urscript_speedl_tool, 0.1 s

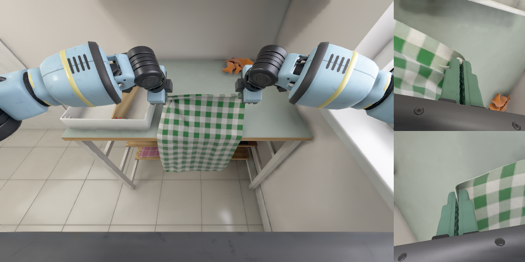R 170 364 456, -1 84 54, 1 54 -84, 2. L -123 363 453, 1 84 55, 1 -55 84, 3. Base. Head 0 52. Camera 1277, 0 79 61, 100 0 0

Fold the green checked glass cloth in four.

speedl(in_tool([0.000, 0.000, 0.000, 0.00, 0.00, 0.00]), a=5) # right
rq_move(255) # right
speedl(in_tool([0.000, 0.000, 0.000, 0.00, 0.00, 0.00]), a=5) # left
rq_move(243) # left
set_base([0.025, 0.000, 0.00])
set_head([0.00, 0.00])
